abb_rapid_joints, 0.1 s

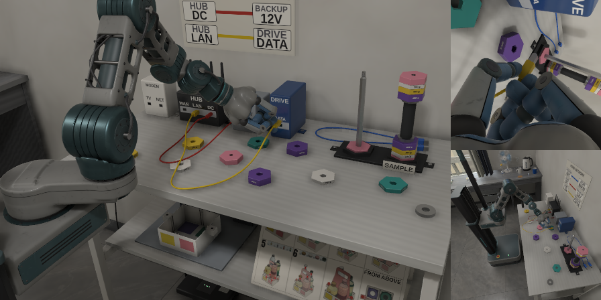R joints 62 -72 31 117 45 0 86, 604 -309 900, 48 -63 -60, -19 -75 64, 0, tips 0 -19 160, -22 0 88, 0 -18 116, 10 0 140. Torso joints 545. Base. Camera -444 -808 1442, 75 48 -47, 50 -86 -7
MoveAbsJ [62.4,-71.9,31.0,117.0,44.9,0.2,85.8], vmax, fine, tool0;
g_MoveTo 0.0;
Set_thumb [0.0,-19.1,159.5];
Set_index [-22.3,0.0,87.6];
Set_middle [0.0,-17.6,116.1];
Set_ring [10.2,0.0,139.8];
Set_torso [545.5];
Set_base [0.0,0.0,0.0];

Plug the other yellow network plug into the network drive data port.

MoveAbsJ [58.0,-70.2,36.8,113.5,47.3,-0.2,81.9], vmax, fine, tool0;
Set_thumb [0.0,12.5,139.6];
Set_index [-23.6,0.0,97.2];
Set_middle [0.0,-23.6,101.6];
Set_ring [-2.7,0.0,150.8];
Set_base [-0.1,0.0,0.0];
